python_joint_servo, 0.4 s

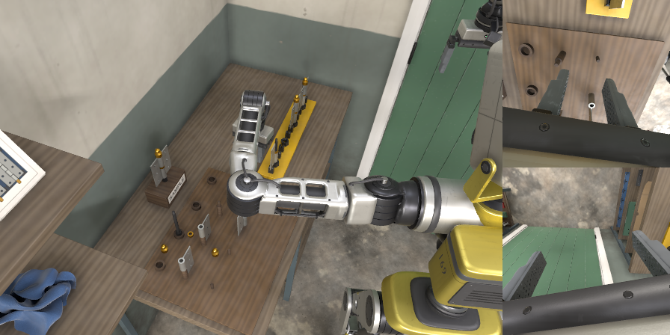R joints 151 -1 -126 59 -23 101 -134, 403 -4 477, 0 0 -100, 0 100 0, 110. L joints 73 99 -70 99 -87 93 -22, 315 535 184, 1 1 -100, -39 -92 -1, 44. Torso joints 426. Base. Camera -503 453 1082, 65 7 -76, 11 -99 0
right.servo_j([2.639, -0.022, -2.204, 1.038, -0.393, 1.759, -2.341])
right.gripper.move(0.110)
left.servo_j([1.282, 1.725, -1.216, 1.736, -1.523, 1.626, -0.379])
left.gripper.move(0.044)
torso.move(0.426)
base.move(0.000, 0.000, 0.000)

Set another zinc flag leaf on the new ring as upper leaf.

left.servo_j([1.339, 2.028, -1.331, 1.742, -1.467, 1.583, -0.613])
